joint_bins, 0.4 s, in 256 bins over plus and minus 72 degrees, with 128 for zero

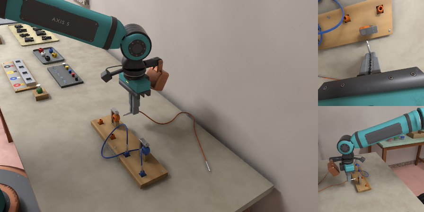R joints -2 -4 115 0 68 -21, 600 20 63, 2 0 -100, -39 92 -1, 4. Camera 485 -712 566, 22 81 -55, 97 -21 7

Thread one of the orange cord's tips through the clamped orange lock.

128 128 128 128 128 128 1
